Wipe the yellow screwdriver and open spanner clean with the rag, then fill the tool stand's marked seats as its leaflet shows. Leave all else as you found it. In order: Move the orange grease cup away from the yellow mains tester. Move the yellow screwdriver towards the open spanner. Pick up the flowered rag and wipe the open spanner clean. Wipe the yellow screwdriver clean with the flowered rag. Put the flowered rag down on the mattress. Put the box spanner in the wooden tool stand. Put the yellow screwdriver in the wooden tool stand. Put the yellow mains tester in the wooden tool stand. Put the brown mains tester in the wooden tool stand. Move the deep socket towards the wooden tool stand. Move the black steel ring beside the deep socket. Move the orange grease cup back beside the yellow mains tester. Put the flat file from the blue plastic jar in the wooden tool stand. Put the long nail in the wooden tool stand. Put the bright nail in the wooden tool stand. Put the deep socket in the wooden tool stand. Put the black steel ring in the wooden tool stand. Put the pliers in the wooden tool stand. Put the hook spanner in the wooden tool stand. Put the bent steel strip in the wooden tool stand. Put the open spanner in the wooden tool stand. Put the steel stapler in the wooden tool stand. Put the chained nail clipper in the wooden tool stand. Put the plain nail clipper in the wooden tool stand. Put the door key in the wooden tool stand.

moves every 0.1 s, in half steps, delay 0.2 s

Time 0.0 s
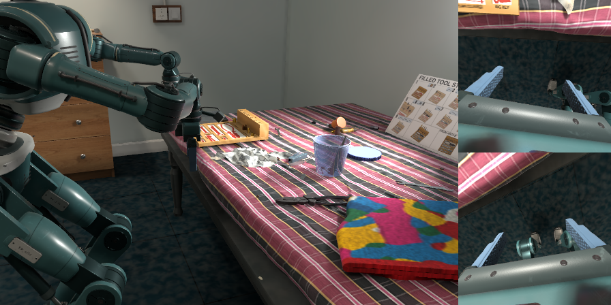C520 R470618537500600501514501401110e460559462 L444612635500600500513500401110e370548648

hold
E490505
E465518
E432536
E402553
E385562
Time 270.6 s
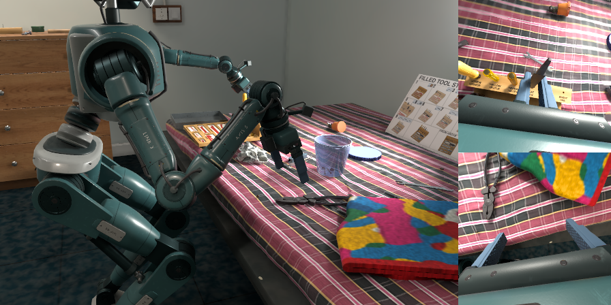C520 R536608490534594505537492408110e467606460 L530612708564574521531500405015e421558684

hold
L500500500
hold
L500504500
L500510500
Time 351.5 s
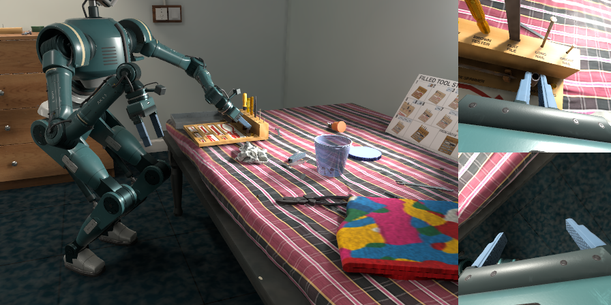C520 R439608556532594487485492402110e365606566 L520637691570568523532500405014e458580748

hold
L500508500
hold
L500508500500498500500
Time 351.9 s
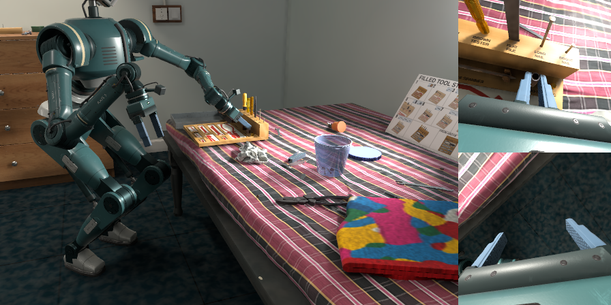C520 R439608556532594487485492402110e365606566 L520637691571567523531500405014e458581748

L499508502
L499506502502500501500
L500500500500500500500
hold
hold
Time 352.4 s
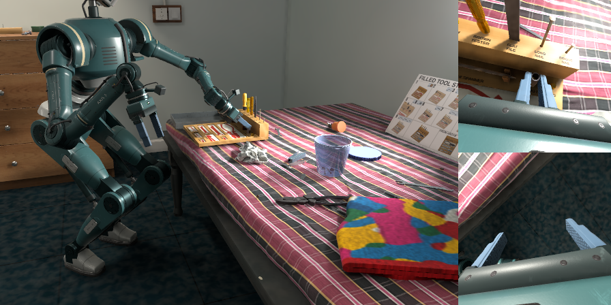C520 R439608556532594487485492402110e365606566 L520637691571566524532500405014e458581747

hold
hold
L502502501500500500510
L502502501500500500508
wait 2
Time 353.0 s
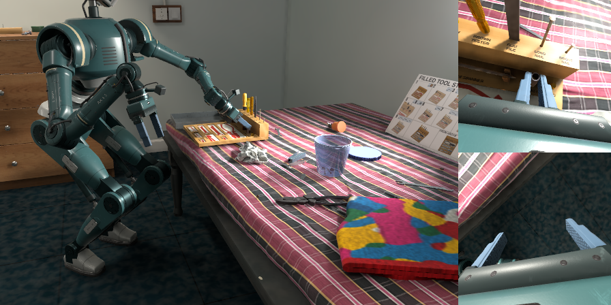C520 R439608556532594487485492402110e365606566 L520637691571566524532500405019e458581748

hold
hold
L485476494
L467450489
L451434495498496504500
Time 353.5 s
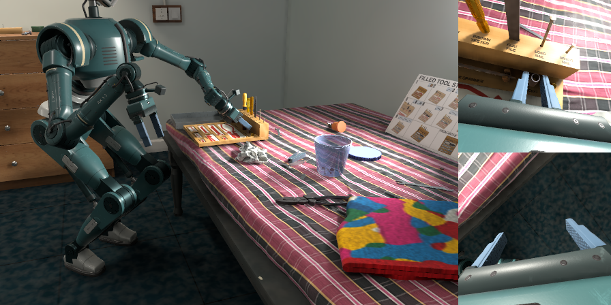C520 R440608556532594487485492402110e365606566 L519637691571566524532500405022e458581748

L438434506497492510507
L423450530494484515500e495478531
L417470554492478520512
L441486582488476523500
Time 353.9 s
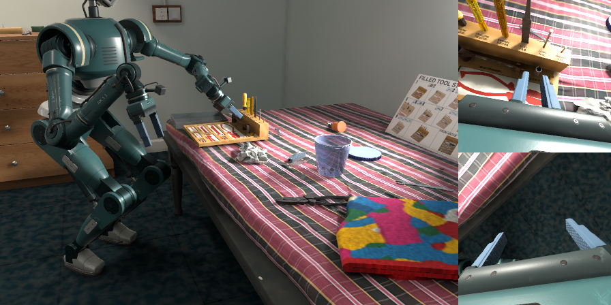C520 R439608556532594487485492402110e365606566 L505622693565571526537499407029e458577753

L467496605485476524505
L488502618483474523500
L495504622483474523505
L499504622484476521500
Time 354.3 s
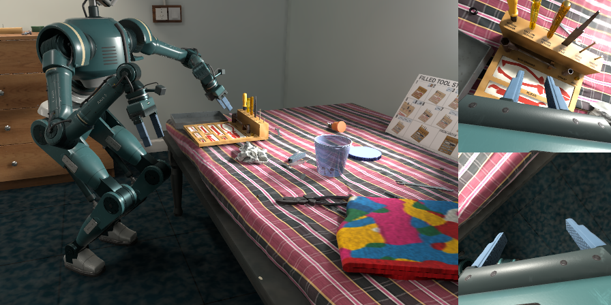C520 R439608556532594487485492402110e365606566 L496621714547584527554497416039e448569771

L499502622483476520505
L499500622483476520500
L500502620484476521505
L508508615484476521500
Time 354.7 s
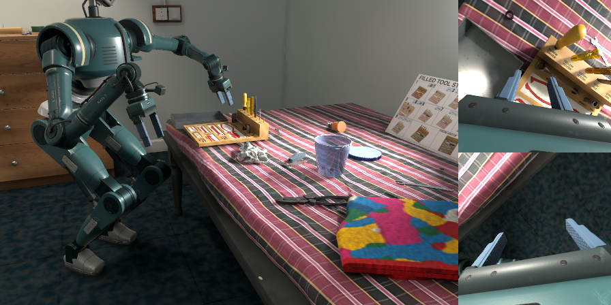C520 R439608556532594487485492402110e365606566 L496621738530592524567497426049e438559783

L517516609483476520505
L534530599480476517500
L547540588479476514505
L553544575480478512500
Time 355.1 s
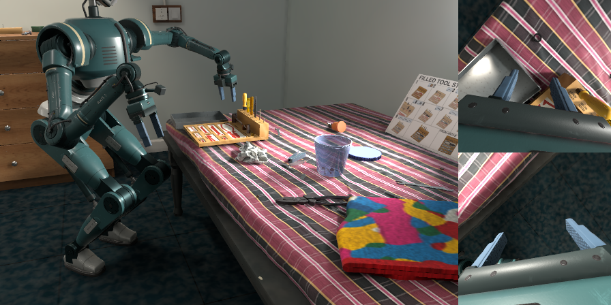C520 R439608556532594487485492402110e365606566 L500625765510599513581499442059e429549790

L555546567483480511500
L543536547486484509500e543540466
L519518519e525512482
Le506500497
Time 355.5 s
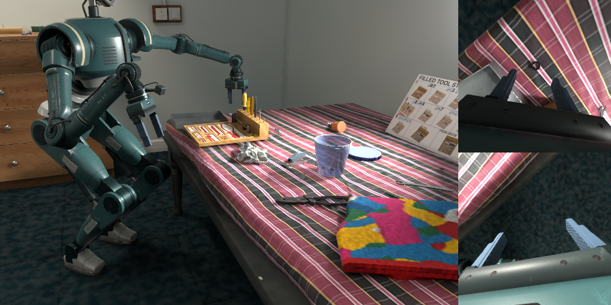C520 R440608556532594487485492402110e365606566 L510634779501600501589500454064e436557785

hold
hold
hold
L497518494500500500484
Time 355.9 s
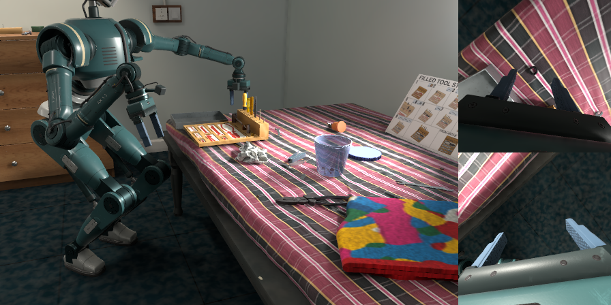C520 R439608556532594487485492402110e365606566 L511635780500600499589500455064e439559783

L495536488500500500473
L494544486
L497538489
L497532494
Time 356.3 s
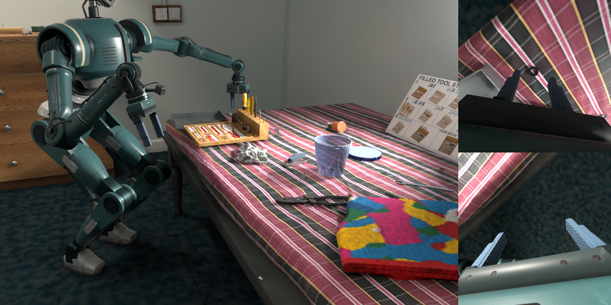C520 R440608556532594487485492402110e365606566 L510640778500600499589500455047e439560782

L498528499
L500526500
L501524498
L500514500
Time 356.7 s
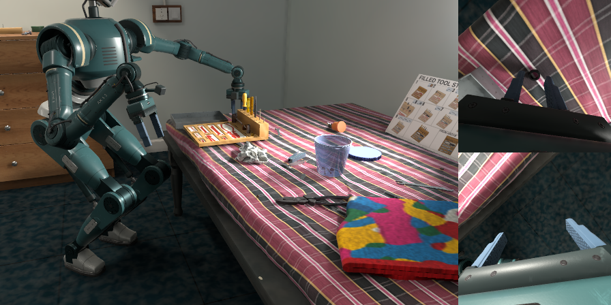C520 R439608556532594487485492402110e365606566 L510648777500600499589500455037e440564781

hold
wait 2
L500504500
L500510500
L500512500
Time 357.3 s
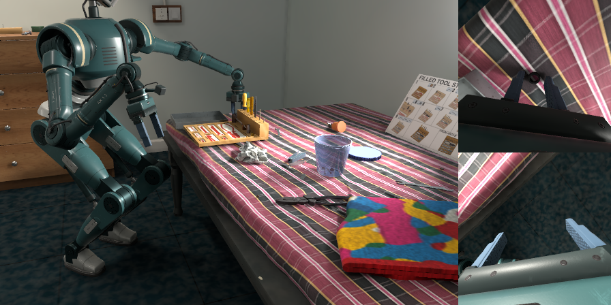C520 R439608556532594487485492402110e365606566 L510649777500600499589500455037e440565780

L500512500
L500500500
hold
hold
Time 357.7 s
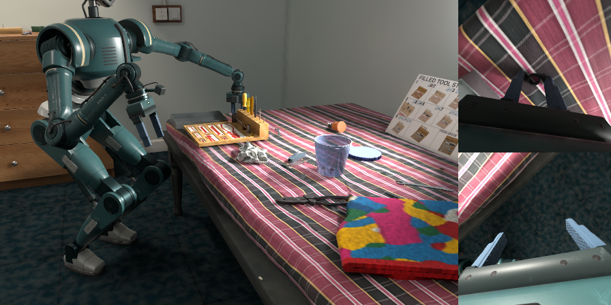C520 R439608556532594487485492402110e365606566 L510651777500600500589500455037e441565780

hold
hold
hold
hold
L500502500500500500463
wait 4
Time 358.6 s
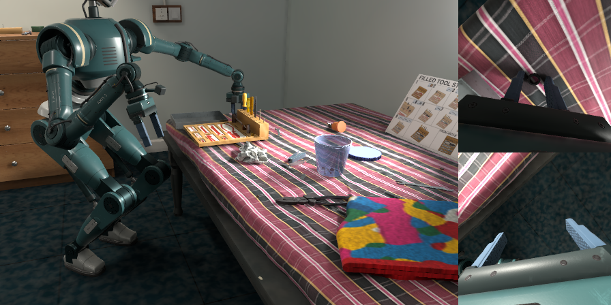C520 R439608556532594487485492402110e365606566 L510651777500600500589500455037e441565780

hold
hold
hold
hold
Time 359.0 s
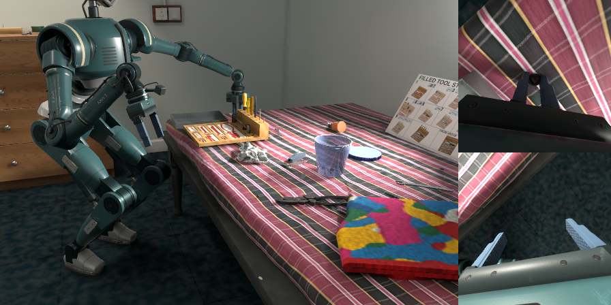C520 R439608556532594487485492402110e365606566 L510651777500600500590500455021e441565780

hold
L500468500
L493434496
L466426480500506500500
L435440457500512500500
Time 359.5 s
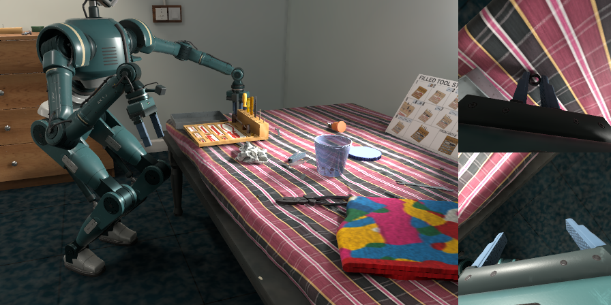C520 R440608556532594487485492402110e365606566 L509644777500600500589500455020e439562782

L412450445502514501500
L400456436499514502500
L397460434499516502500
L397460434499516502500
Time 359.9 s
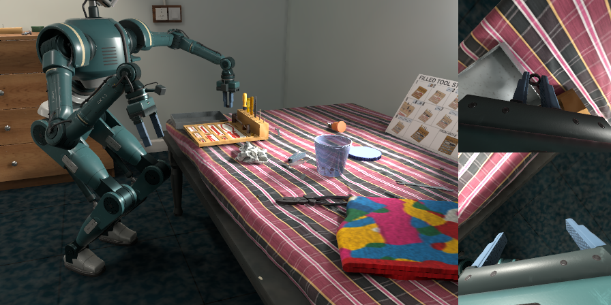C520 R439608556532594487485492402110e365606566 L495633767501600501585500448020e430551789

L402462433499516502500
L409464427499516502500
L431470416499516502500
L454478406499516502500
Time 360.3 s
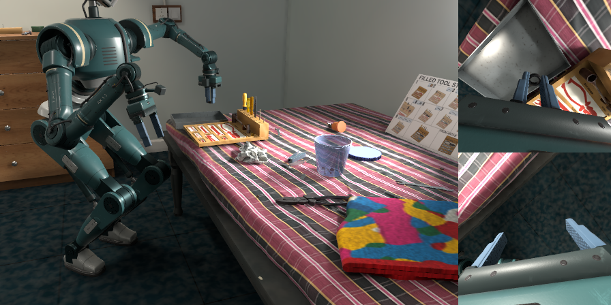C520 R439608556532594487485492402110e365606566 L470623750501600501577500437020e418536794

L480490392499516502500
L502496381499514502500
L513500376499514502500
L517500373500516500500e596604429
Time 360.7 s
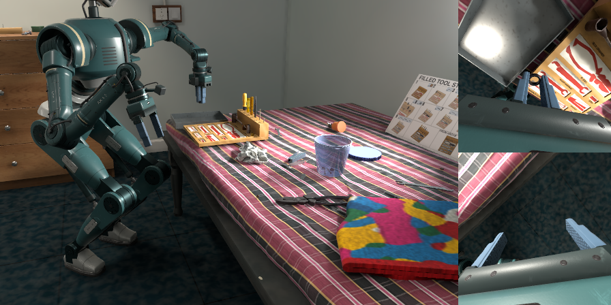C520 R439608556532594487484492402110e365606566 L465620727500600500570500428020e428548790

L517500373500516500500e595588410
L519500374500516500500e587572399
L521502378498516499500
L527504383498516499500
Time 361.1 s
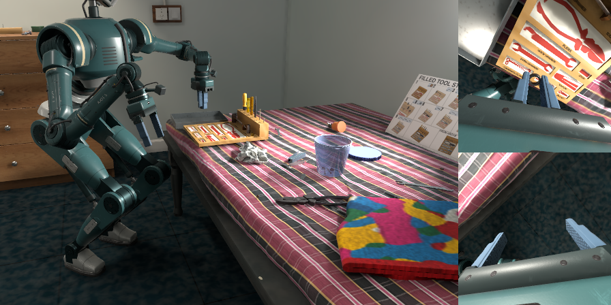C520 R440608556532594487484492402110e365606566 L469620699500600501560501420020e449568771

L541508404498516499500
L560512432498516499500
L586520466498516499500
L607526491498516499500
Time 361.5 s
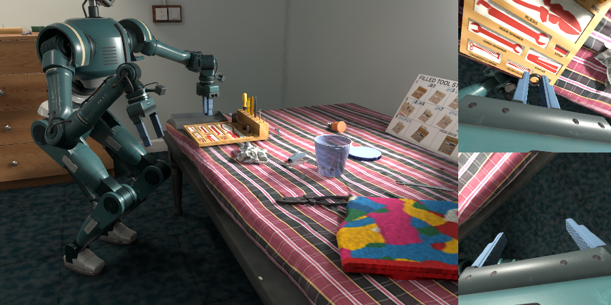C520 R439608556532594487484492402110e365606566 L479621678500600500550500414020e460576751

L618528508498516499500
L623530515499516497500
L627530517499516497500
L620532516499514497500e521486443
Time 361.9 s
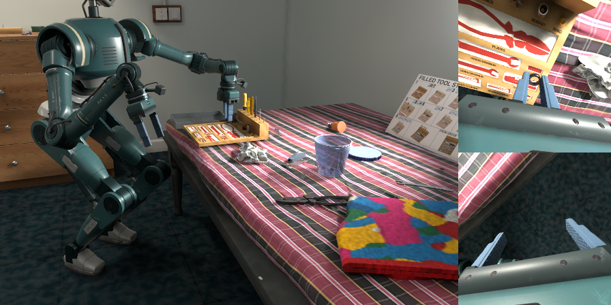C520 R439608556532594487485492402110e365606566 L503627678499600500539500408020e463575742

L590542513499510497500e515490449
L557548512499508497500
L528532508
hold
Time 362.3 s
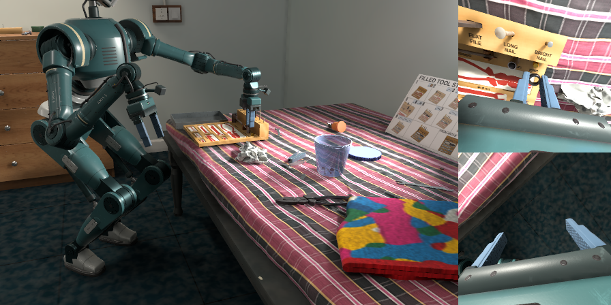C520 R439608556532594487485492402110e365606566 L523636680499600500531500405020e467573730

L503502504
hold
hold
L499510502
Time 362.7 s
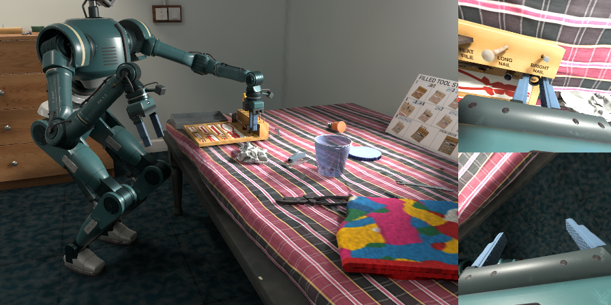C520 R440608556532594487485492402110e365606566 L524637681500600500531500405020e467574730

L497516501
L497512501500502500500
L500504500
hold
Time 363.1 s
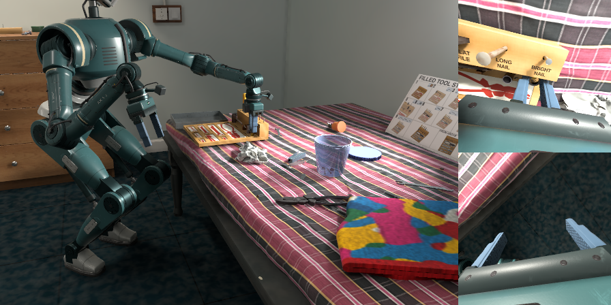C520 R440608556532594487485492402110e365606566 L523639681500600500531500405020e466575729

L500500500
hold
L500504500
L500510500
L500512500
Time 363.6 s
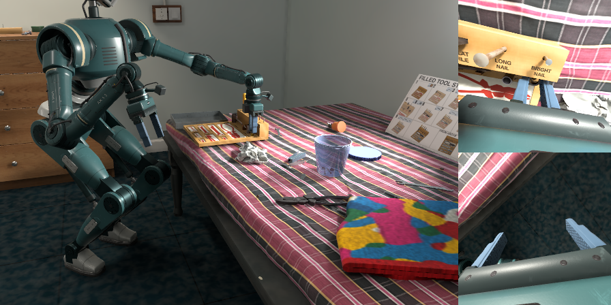C520 R439608556532594487485492402110e365606566 L523640681500600500530500405020e466575729

L500512500
L500512500
L500512500
L500510500
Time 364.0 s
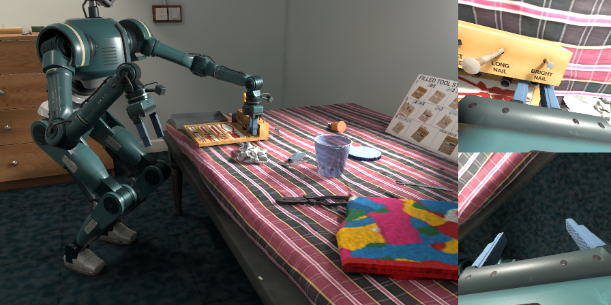C520 R439608556532594487485492402110e365606566 L523642681500600500530500405020e466576729

L500510500
L500512500
L500500500
hold
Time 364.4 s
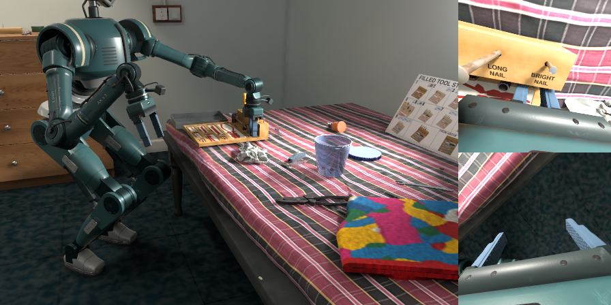C520 R439608556532594487485492402110e365606566 L523644681500600500530500405020e466577728

hold
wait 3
L500500500500500500510
L500500500500500500508
hold
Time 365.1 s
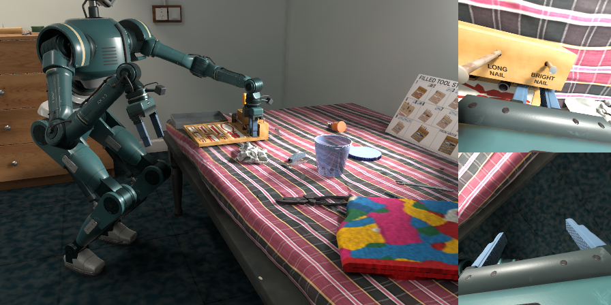C520 R439608556532594487485492402110e365606566 L523644681500600500530500405020e466577728

hold
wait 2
L500474500
L497444501
L485428512498500495500
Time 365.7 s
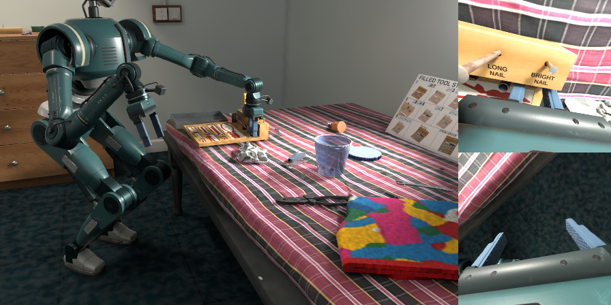C520 R439608556532594487485492402110e365606566 L523644681500600500530500405028e466577728

L470430527495500488500
L454432541493500483500
L441436548493500478500
L436436552492498477500
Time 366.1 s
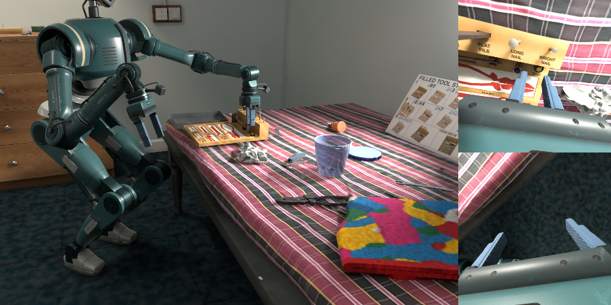C520 R440608556532594487485492402110e365606566 L520630684505600498530497405028e465573739

L435438554491500479500e448466608
L435438551491500479500e442458601
L439442547491500479500e441454586
L462464530495500488500
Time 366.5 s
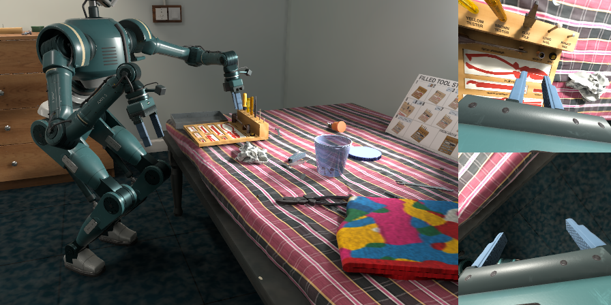C520 R440608556532594487485492402110e365606566 L505614696524597491528484405028e452566769

hold
L500500500500500500500
L500500500
hold
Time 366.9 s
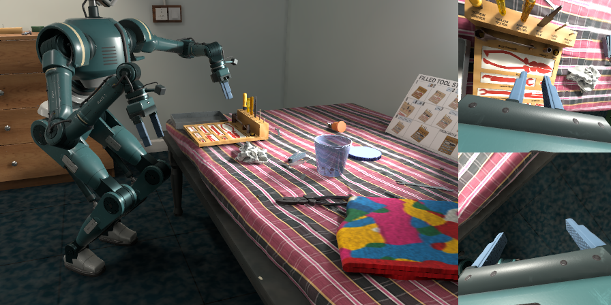C520 R439608556532594487485492402110e365606566 L498608702532594488527479406028e447562775

hold
hold
hold
L502500501
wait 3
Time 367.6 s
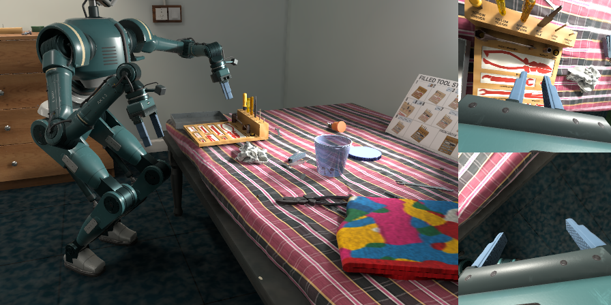C520 R439608556532594487485492402110e365606566 L498608702532594488527479406028e447562775

B500499502
B501497508
B502494518
B503491527
B504488536
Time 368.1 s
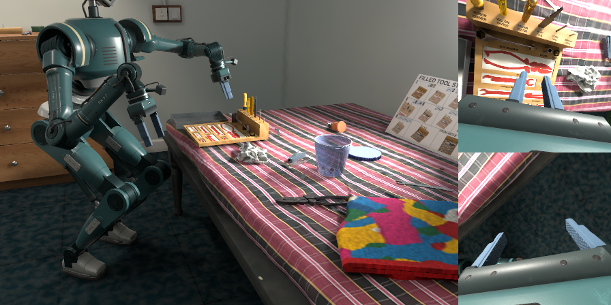C520 R441608556532594487486492401110e366606565 L498608703532594488528479406028e446562776

B504485544
B505482551
B507480558
B508479564
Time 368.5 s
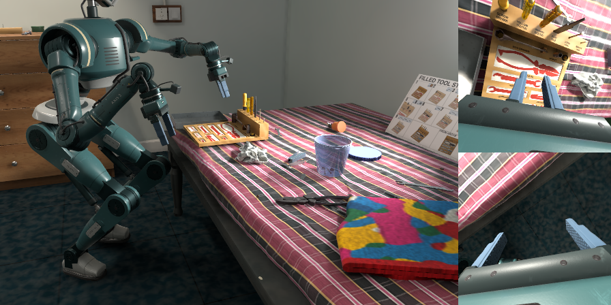C520 R454608561533594492498492400110e381606560 L493608713533594492539479410028e429562780

L500502500 B508477570
B508475574
B509474577
B509474579
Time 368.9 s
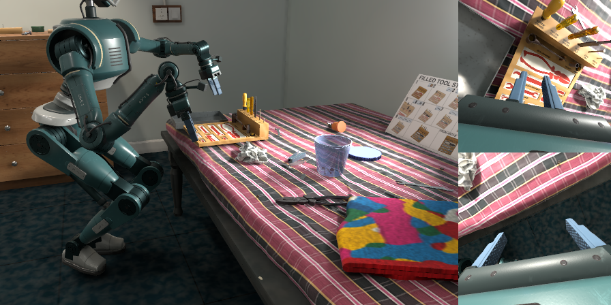C520 R475608571534594498518492402110e404606555 L481608728534594499557479420028e405562780

B509474580
B510473579
B510473578
B509474577
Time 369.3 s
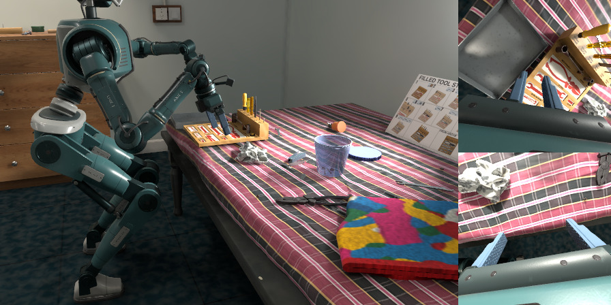C520 R493608587534594506539492408110e425606556 L467608742534594507572479434028e384562777

B508476573
B508477569
B507479563
B506481557
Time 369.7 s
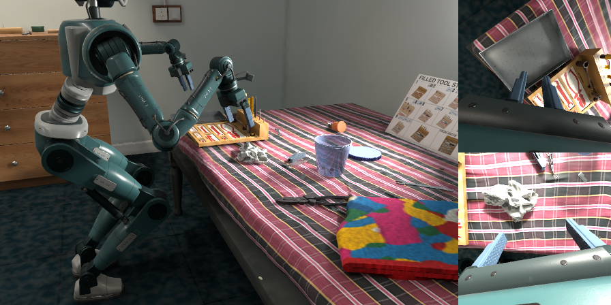C520 R511608610531594514561492421110e456606564 L445608753531594515587479455028e354562764

B505483550
B505486543
B504488535
B503491526
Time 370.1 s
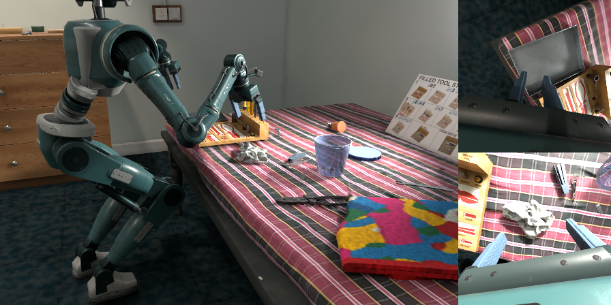C520 R519608626529594519572492431110e468606570 L432608757528594520593479469028e341562756

B501494516
B500498507
hold
hold
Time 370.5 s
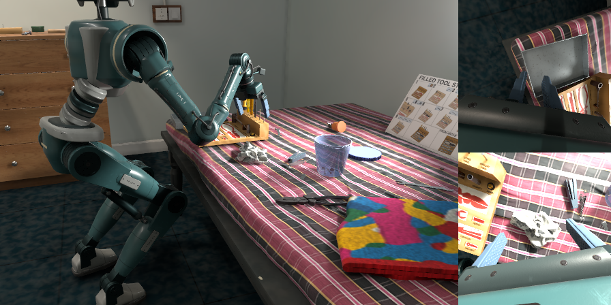C520 R522608635527594521578492438110e476606575 L424608758526594522595479477028e334562750

hold
hold
E491500
E472500
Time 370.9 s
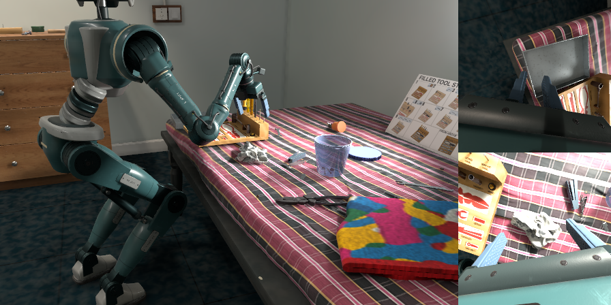C520 R522608635527594521578492438110e476606575 L424608758526594522595479477028e334562750

E444500
E415500
E388500
E366500
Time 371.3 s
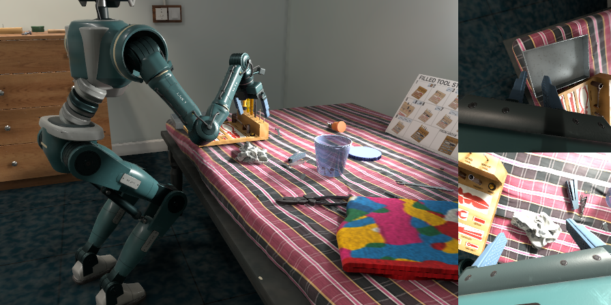C520 R522608635527594521578492438110e476606575 L424608758526594522595479477028e334562750

E348500
E337500
E333500
E336500
